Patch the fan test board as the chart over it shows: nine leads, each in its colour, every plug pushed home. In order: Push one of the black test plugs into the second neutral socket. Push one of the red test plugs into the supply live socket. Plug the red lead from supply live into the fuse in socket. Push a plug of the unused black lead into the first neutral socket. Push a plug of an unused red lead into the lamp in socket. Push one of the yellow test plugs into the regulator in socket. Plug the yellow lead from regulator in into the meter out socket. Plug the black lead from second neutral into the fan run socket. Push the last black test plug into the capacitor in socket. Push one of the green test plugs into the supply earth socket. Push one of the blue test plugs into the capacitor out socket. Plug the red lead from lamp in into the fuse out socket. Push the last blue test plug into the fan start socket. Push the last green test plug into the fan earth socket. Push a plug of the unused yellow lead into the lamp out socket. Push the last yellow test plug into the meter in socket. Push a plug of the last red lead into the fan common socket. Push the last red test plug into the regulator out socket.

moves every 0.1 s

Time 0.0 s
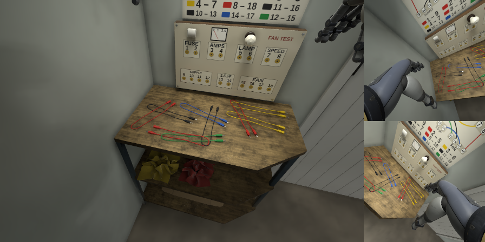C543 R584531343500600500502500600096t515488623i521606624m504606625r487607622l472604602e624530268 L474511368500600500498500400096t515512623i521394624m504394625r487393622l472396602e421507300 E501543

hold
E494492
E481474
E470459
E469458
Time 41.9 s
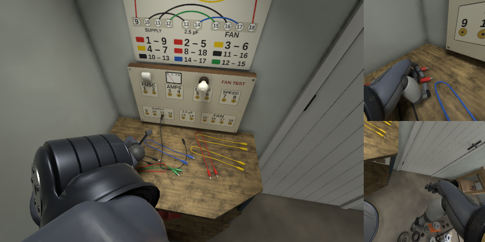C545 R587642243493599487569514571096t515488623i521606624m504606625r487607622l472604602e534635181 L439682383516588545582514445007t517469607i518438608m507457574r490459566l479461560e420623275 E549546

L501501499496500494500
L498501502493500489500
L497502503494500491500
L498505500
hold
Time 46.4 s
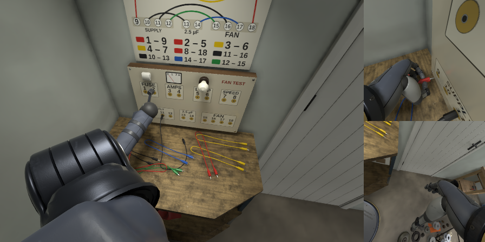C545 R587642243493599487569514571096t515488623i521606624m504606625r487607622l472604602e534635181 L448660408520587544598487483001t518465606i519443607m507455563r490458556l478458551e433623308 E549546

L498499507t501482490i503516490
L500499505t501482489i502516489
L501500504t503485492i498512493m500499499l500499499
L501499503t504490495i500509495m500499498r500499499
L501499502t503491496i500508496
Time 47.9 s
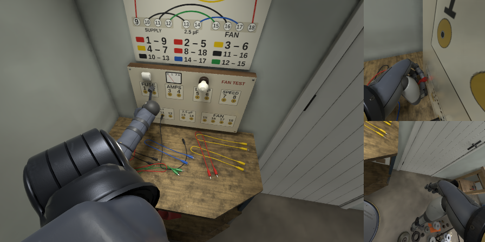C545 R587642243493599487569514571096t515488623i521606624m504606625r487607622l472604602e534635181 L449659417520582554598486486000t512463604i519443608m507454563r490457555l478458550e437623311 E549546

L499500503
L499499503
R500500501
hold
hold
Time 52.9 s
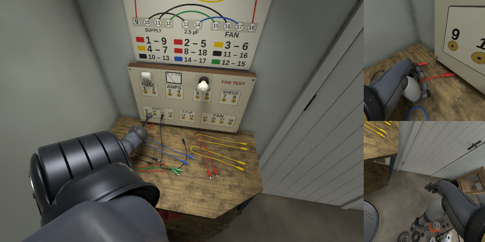C545 R587642243493599487569514571096t515488623i521606624m504606625r487607622l472604602e534635181 L441683403524588541586500450004t518467606i518440608m507456574r490460566l479461560e423621298 E549546

Li501505500
Lt500498500i501505500
Lt499497500i500505500
Li500505500
Lt499497500i500505499
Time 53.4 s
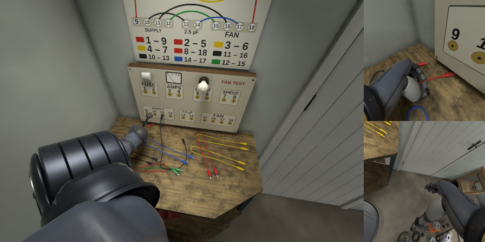C545 R587642243493599487569514571096t515488623i521606624m504606625r487607622l472604602e534635181 L441683403524588541586500450000t518464606i519447608m507457574r490460566l479461560e423621298 E549546

Lt500497500i501505499
Lt500497500i501505499
Lt500496500
Lt500498500i500501499
Lt500496498i500504497l500500499
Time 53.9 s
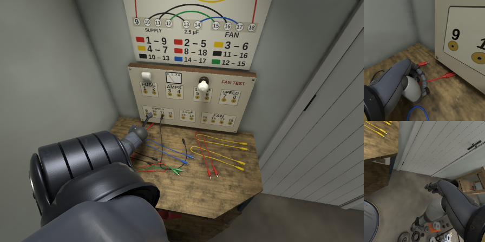C545 R587642243493599487569514571096t515488623i521606624m504606625r487607622l472604602e534635181 L441683403524588541586500450000t518463607i519450608m507456574r490460566l479461560e423621298 E549546

Lt500493496i501507495m500500497r500500497l500500497
Lt501490495i502510494l501500497
Lm500500497r500500497
L499501499i501509494m500500497r500500497l501499497
L495501492m500500497
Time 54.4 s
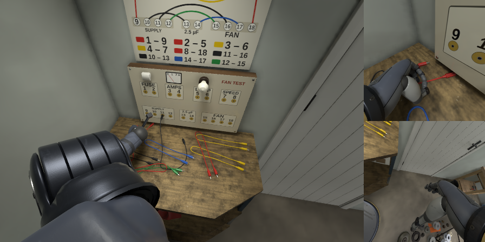C545 R587642243493599487569514571096t515488623i521606624m504606625r487607622l472604602e534635181 L441683403524588541586500450000t518463607i519450608m507456569r491460562l479460556e422621297 E549546

L491501484m500500497r500500497
L489501479m500500497r500500497l500500498
L489501478m500500497l500500498e487496482
L489501479m500500497r499499497l500500498
L489501480m500500497l500499498
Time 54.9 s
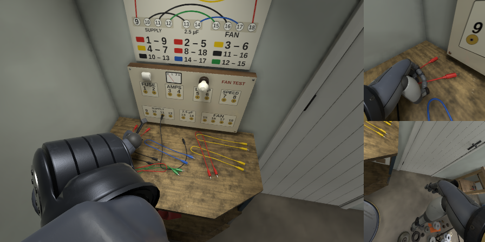C545 R587642243493599487569514571096t515488623i521606624m504606625r487607622l472604602e534635181 L435683392524588541586500450000t518463607i519450608m507456565r490459558l479460552e417620289 E549546

L489501480m500499498
L489501479r500499499
L489501478m500499499r500498499l500499499
L490501480e491493483
L493501488e493495491
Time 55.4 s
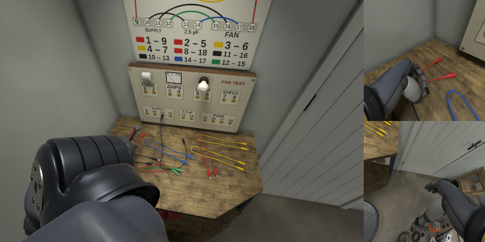C545 R587642243493599487569514571096t515488623i521606624m504606625r487607622l472604602e534635181 L430683382524588541586500450000t518463607i519450608m507455563r490457556l478458551e412618279 E549546

L497501495
L500501499
hold
hold
Lt501496497i501502496m500500502r500501502l500501501
Lt500506499i499490499m499501504r500501503l501502505
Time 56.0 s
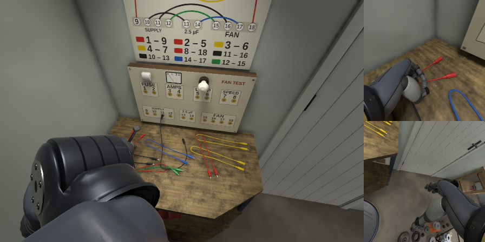C545 R587642243493599487569514571096t515488623i521606624m504606625r487607622l472604602e534635181 L430683382524588541586500450000t518463606i519449608m507455564r490458557l478459551e411617277 E549546

Lt500512500i498481500m499501509r500502508l501502507
Lt499514502i497481501m500501506r500501506l501501507
Lt499511502m500500503l500501505
Lt499507501i499494500m500500504r500500504l500500503
Lt499505500i500497500r500500505l500500502
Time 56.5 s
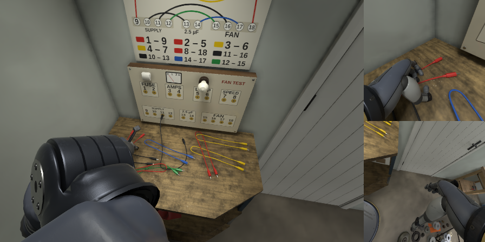C545 R587642243493599487569514571096t515488623i521606624m504606625r487607622l472604602e534635181 L430683382524588541586500450019t517477607i517429608m506456572r490460565l479461560e411617278 E549546

Lr500500503l500500501
Li500499500r500500501
Lt499498499i500502499r500500499l500500499
Lt500494498i501506498m500500497r500500497l501500497
L500499500t500490498i501509497
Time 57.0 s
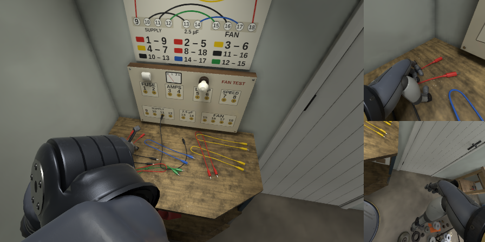C545 R587642243493599487569514571096t515488623i521606624m504606625r487607622l472604602e534635181 L430683381524588541586500450016t517475605i517432606m506456573r490460565l479461559e411617277 E549546

L500493500m500500497r500500497l501500497
L500485500t500503502i499496502m500500503r500500501l500500502
L502482499t500506502m500500502l500500502
L504483498m500500502
L506485497m500500501
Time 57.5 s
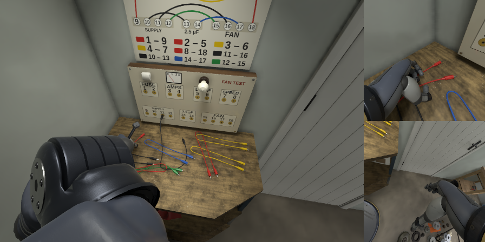C545 R587642243493599487569514571096t515488623i521606624m504606625r487607622l472604602e534635181 L430677381524588541586500450017t517475606i517430608m506456573r490460566l479461559e410615276 E549546

L506488497
L505492497
L503496498
L501498499
hold
hold
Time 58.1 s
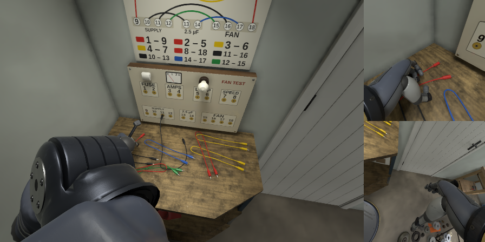C545 R587642243493599487569514571096t515488623i521606624m504606625r487607622l472604602e534635181 L433673380524588541586500450018t517476606i517430608m506457574r490460566l479461559e409615275 E549546

hold
L506504511499503500500t500495500i500505500e499499513
L511508522499506500500e501500524
L514509527500507500500i501505500e504501527
L514509526500507500500i500505500
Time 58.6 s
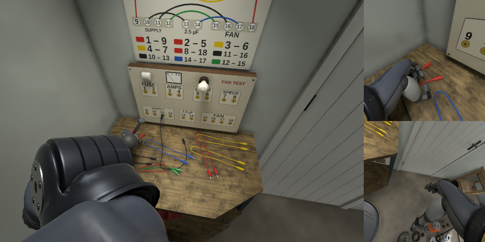C545 R587642243493599487569514571096t515488623i521606624m504606625r487607622l472604602e534635180 L437676388527588538582499443011t517471607i518435608m506457574r490460566l479461559e410615283 E549546

L512509523500507500500i500503500
L510510520500506500500t500499500i500502500
L507510514500504500500
L504511508500502500500t501499499i501504499m500500499r500500499
L502511503t500498500i500501500m500499500r499500500
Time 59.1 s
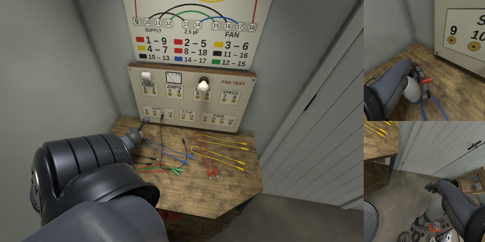C545 R587642243493599487569514571096t515488623i521606624m504606625r487607622l472604602e534635180 L441681396530589536577499437008t517470606i518438608m506457574r490460566l479461559e414617292 E549546

L501509500t500498499i500503499m500500499r500500499
L500505499t500499500i500499500m500500501r500500501
Li500499500
hold
Lt500500501
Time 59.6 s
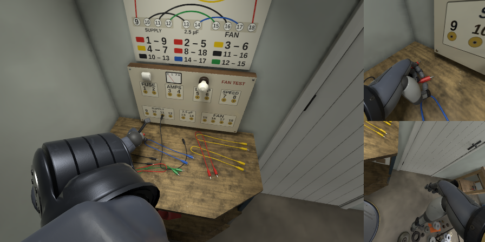C545 R587642243493599487569514571096t515488623i521606624m504606625r487607622l472604602e534635181 L442683396530588536577499437006t518468606i518438607m506457574r490460566l479461559e415618292 E549546

hold
Li499499501
hold
Lt499500500
hold
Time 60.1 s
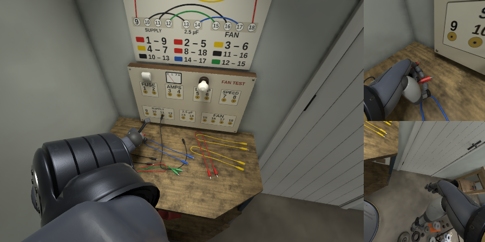C545 R587642243493599487569514571096t515488623i521606624m504606625r487607622l472604602e534635181 L442683396530588536577499437006t518468607i518438608m506457574r490460566l479461559e415618292 E549546

Lt499496500i500504500
Lt500495500i501505500
hold
Lt500501500i500501500
Lt500498498i500503498m500500499r500500499l500500499
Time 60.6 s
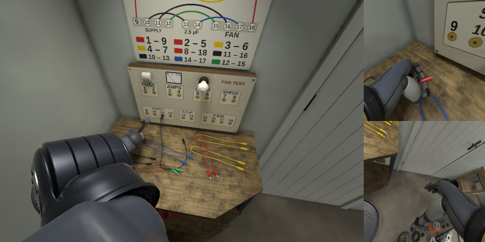C545 R587642243493599487569514571096t515488623i521606624m504606625r487607622l472604602e534635181 L442683396530588536577499437002t518466607i518441608m506457574r490460566l479461559e415618292 E549546

Lt500495496i501507496m500500497r500500497l500500497
Lt501492496i502508496l501500497
L500501500m500500497r500500497
Lt500495498i500505498m500500497r500500497l501499497
Lt500497499i500503499m500500497
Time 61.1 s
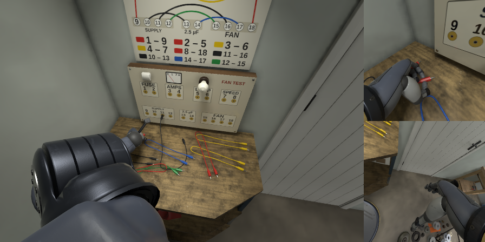C545 R587642243493599487569514571096t515488623i521606624m504606625r487607622l472604602e534635181 L441683396530588536577499437001t518465605i519443607m506456570r490460562l479460555e415618292 E549546

Lm500500497r500500497
Lt501496499i501504499m500500497r500500497l500500498
L500499500t501495498i501505498m500500497l500500498
L501488501500498500500t501494498i501506498m500500497r500499497e496496502
L502475502499494499500t500494498m500500497l500499498e495495503
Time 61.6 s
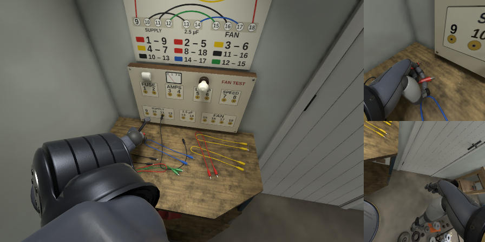C545 R587642243493599487569514571096t515488623i521606624m504606625r487607622l472604602e534635180 L442680396529588536579499439001t518465606i519443608m506456565r490459558l479460552e414617292 E549546

L504467504498487497500t500496499i500504499m500499498l500499499e502500506
L507467506498482496500r499499499e512507510
L508470509498481495500i500504498r499498500e518509515
L508475511498482495500t501495497i501505497r499498499l500499500e520508518
L508478512498482496500t501495498i501504498e522507522
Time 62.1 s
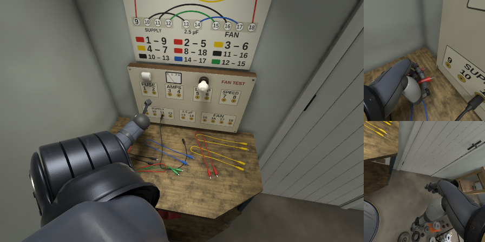C545 R587642243493599487569514571096t515488623i521606624m504606625r487607622l472604602e534635181 L445665401524588541594490466002t518466606i518443608m506455564r490457557l478459552e420620298 E549546

L509480513498482496500t501496498e524506524
L508489515499487497500t500496498
L506498516499493498500r500500501
L503501511
L501500505500499500500
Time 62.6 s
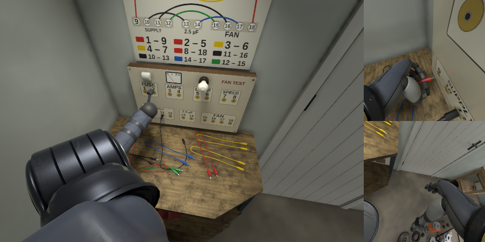C545 R587642243493599487569514571096t515488623i521606624m504606625r487607622l472604602e533635180 L448661407521588543597486482002t517466606i519443608m506455564r490457557l478458552e429621308 E549546

L500500501
L501500500
hold
L500500500
L499500500
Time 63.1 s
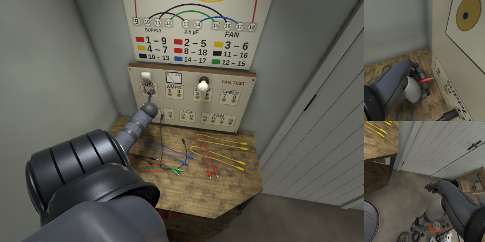C545 R587642243493599487569514571096t515488623i521606624m504606625r487607622l472604602e534635181 L448661408520588544597486483002t517466606i519443608m506455564r490457557l478458552e430621308 E549546

hold
L499500499
L499500499
hold
hold
L498498504t501494498i501506497
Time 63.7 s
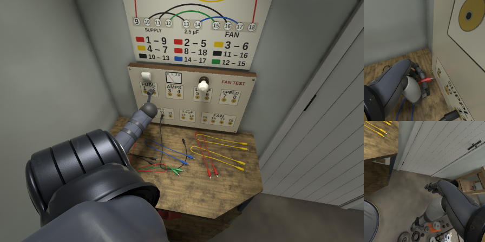C545 R587642243493599487569514571096t515488623i521606624m504606625r487607622l472604602e534635181 L448661407520588544597486483002t517466606i519443608m506455564r490457557l478458552e430621308 E549546

L496496507500499500500t501494497r500500499
L497497507t501493497
L500499505m500500499
L501500503i501506496l500500499
L501499503
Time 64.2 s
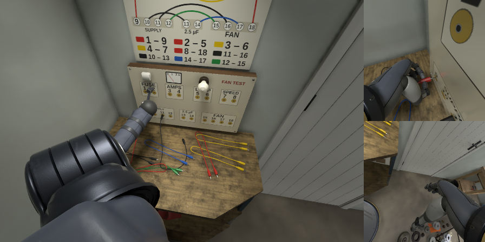C545 R587642243493599487569514571096t515488623i521606624m504606625r487607622l472604602e534635181 L447660410520588544598486483001t517465606i519443608m506455563r490457557l478458551e431620310 E549546

L501499503
L501499502
L502499502
L502499502
L501499503502500500500
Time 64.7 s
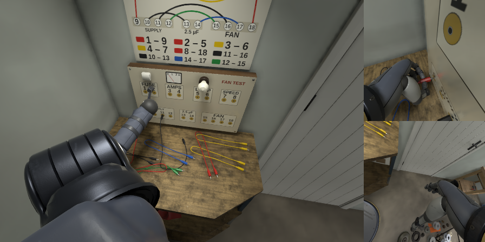C545 R587642243493599487569514571096t515488623i521606624m504606625r487607622l472604602e534635181 L448660412520588544598486483001t517465606i519443607m506455563r490457556l478458551e432620312 E549546

L501499504t501492496i501508496
L501500504502500499500t502490496i502509496
L502500504t503489495i502510495
Lt503488494i502511494
Lt503487493i502513493
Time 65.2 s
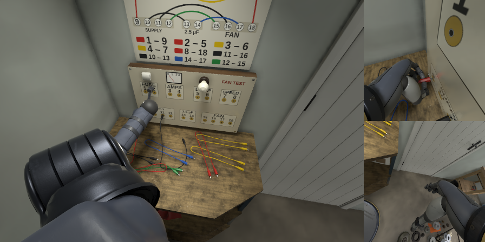C545 R587642243493599487569514571096t515488623i521606624m504606625r487607622l472604602e534635181 L448660413520586546598486483000t516465606i518443608m506455563r490457556l478458551e432621312 E549546

Lt504486493r500499499
hold
Li502514492
hold
hold
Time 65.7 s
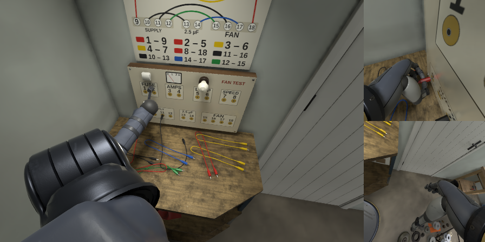C545 R587642243493599487569514571096t515488623i521606624m504606625r487607622l472604602e534635181 L448660413521586546598486483000t517464606i518443608m506455563r490456556l478458551e432621312 E549546

hold
L500500504502499500500t503484491i503515490
L500500506504499500500t503482489i504517488
L501499508504499499500i504518488
L501499510504500499500
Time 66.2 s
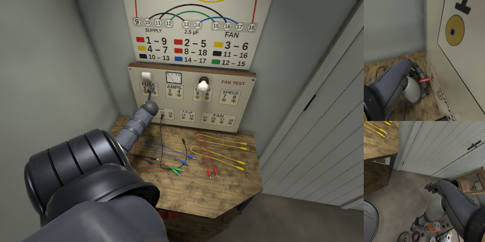C545 R587642243493599487569514571096t515488623i521606624m504606625r487607622l472604602e534635181 L448660414520584550598486484000t515464606i518443608m506455563r490456556l478458551e432621312 E549546

L502499512505500499500t505482489
L502500513505500499500
L502499513
L502499512
hold
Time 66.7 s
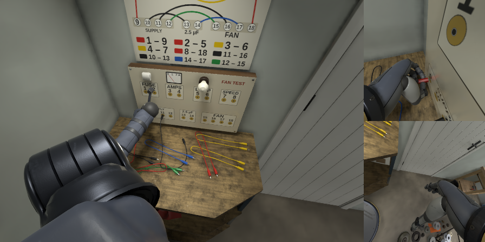C545 R587642244493599487569514571096t515488623i521606624m504606625r487607622l472604602e534635182 L448660416521582554598486484000t513464605i518443607m506455563r490456556l478458551e433622312 E549546

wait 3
L502498513
L503498516
L503499516
L501498513
hold
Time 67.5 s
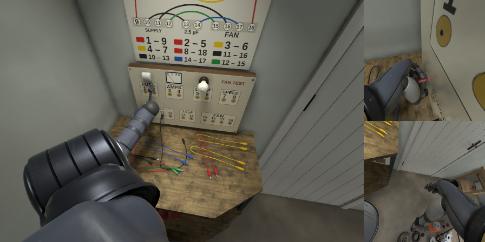C545 R587642243493599487569514571096t515488623i521606624m504606625r487607622l472604602e534635181 L449660418521582554598486484000t514464605i519443607m506455563r490456556l478458551e434621313 E549546

hold
Le498496506
Lt506482490i504517489
L500499505t505487494i502512493m500500502r500501502l500501501
L499500501t504496499i500503498m500501507r500502506l501502505
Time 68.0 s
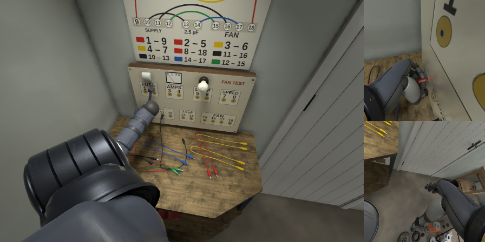C545 R587642243493599487569514571096t515488623i521606624m504606625r487607622l472604602e534635181 L449660418521582554598486484000t514464605i520443608m506455563r490457556l478458551e433621313 E549546

L499500496t503503501i498496500m500500508r500504507l501502508
L499499492t501504501i495494499m500499507r500502508
L498502483t501504501i497495500m500500508r500501506l500501504
L498501480500500500500i499497500m500501505r500500504l500500502
L499501485t500501500m500500503r500500503
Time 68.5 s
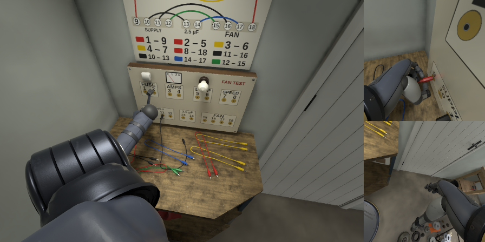C545 R587642243493599487569514571096t515488623i521606624m504606625r487607622l472604602e534635180 L448660412521582554598486483007t518469607i518437608m507456574r490460566l478461559e431622306 E549546

L500501493i500501500m500500501r500500501l501500501
L501501499t500499499m499500500r500500499
L502500501m500500499
Lm500500499
hold
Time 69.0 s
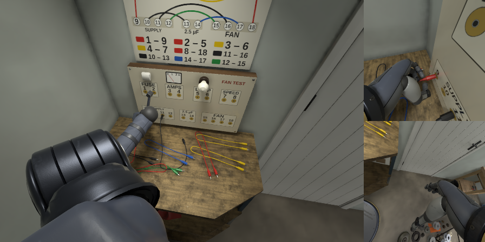C545 R587642243493599487569514571096t515488623i521606624m504606625r487607622l472604602e534635180 L448660409521581554598486483007t518468606i518438608m506456574r490460566l479461560e430623305 E549546

hold
hold
L500499500t500497500i501504500
L499498499t500496500i501505500
L498498499i501505500
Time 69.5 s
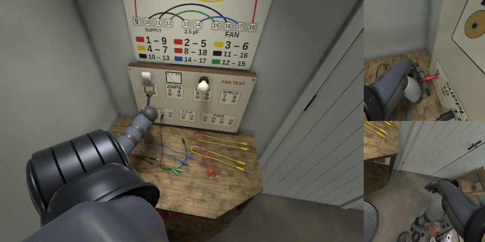C545 R587642243493599487569514571096t515488623i521606624m504606625r487607622l472604602e534635180 L448660409521581554598486483002t518466606i519441608m506456574r490460566l479461560e430623305 E549546

L499499499t500497500i500505500
Li500505500
Li500501500
L500500502t500498500
L501500503t500497500
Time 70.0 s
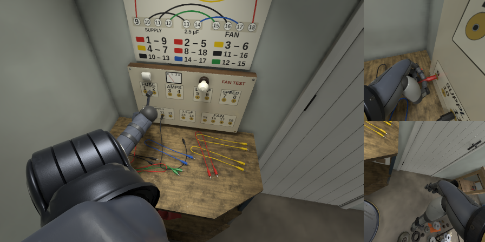C545 R587642243493599487569514571096t515488623i521606624m504606625r487607622l472604602e534635181 L448660409521581554598486483000t517463606i519444608m506456574r490460566l479461560e430623305 E549546

L502499505t500501500i500501499
L502499507t501495497i502508496m500500498r500499498l500500498
L502498510t502488492i503515491m500500497r500500497
L504498512t503483489i504518489m500500497r500500497l501500497
R501500501 L505498513m500500497r500500497
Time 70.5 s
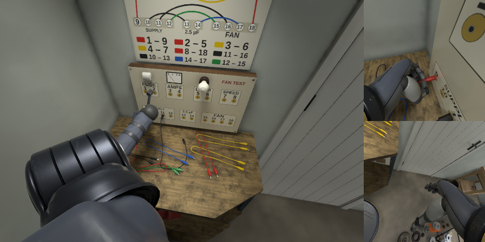C545 R587642243493599487569514571096t515488623i521606624m504606625r487607622l472604602e534635182 L448660411520582554598486484000t517462605i519445607m506456571r490460563l479461557e432623308 E549546

L506498515m500500497r500500497l501500497
L506498516m500500497r500500497
L506498517m500500497r500500497l500500498
Lm500500497r500500497l500500498
hold
Lm500500497r500499498l500499498
hold
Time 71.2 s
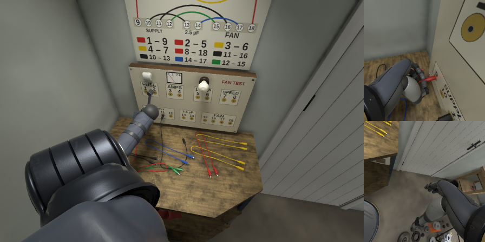C545 R587642244494599487569514571096t515488623i521606624m504606625r487607622l472604602e534635182 L449660412520582554598486485000t517462605i519444607m507456565r490460558l479460553e433623310 E549546

L506498516m500500498e500495510
L503499509500501500500t502489493i502512493m500500501r500500501l500500501
L500498500t501499499i500502498m500500506r500502503l500501504
R501501504 L497490490499501501500t501506502i499494501r500500505l501502504
L493483482499503502500t500507502i498493500m500500506r500500505l500501506
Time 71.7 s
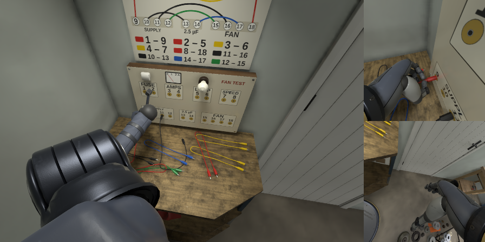C545 R587642243493599486569514571096t515488623i521606624m504606625r487607622l472604602e534635179 L447657407520582553598486484000t518464606i519442607m507456569r491460562l479461556e429622304 E549546

R500500499 L485489481498505503500t500507501i499492501m500500502
L479502487498508505500i500497501m500500502
L477511494498509505500t500501499m500500502r500500502e478490489
L478516499498509505500i500501500m500500503
L477521503498510506500
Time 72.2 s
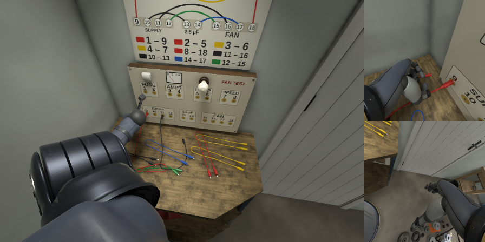C545 R587642243493599487569514571096t515488623i521606624m504606625r487607622l472604602e534635180 L436661403520586547595494470007t518469606i518437608m507457573r491460565l478461560e419619298 E549546

L476526505498510506500
R500500498 L478527506498508505500
L484525507499506504500
L491517505499504502500
L496508502
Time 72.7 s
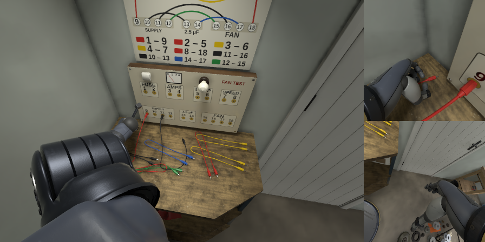C545 R587642243493599487569514571096t515488623i521606624m504606625r487607622l472604602e534635180 L428673406520588542591499459007t518469606i518438608m507456574r491460565l478461560e416616299 E549546

L499502500
hold
L500500500
hold
L500501502
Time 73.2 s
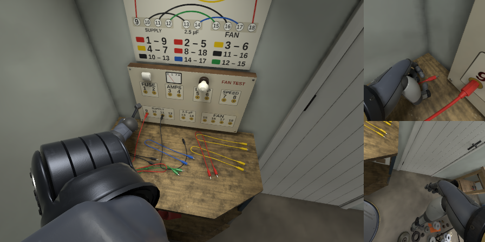C545 R587642243493599487569514571096t515488623i521606624m504606625r487607622l472604602e534635180 L427673406520588542591499459007t518469606i518438608m507457574r491460565l478461560e416616299 E549546

L499508510500500501500e504499510
L498516518501500501500e510500518
L498518517
L499518511
L499514505
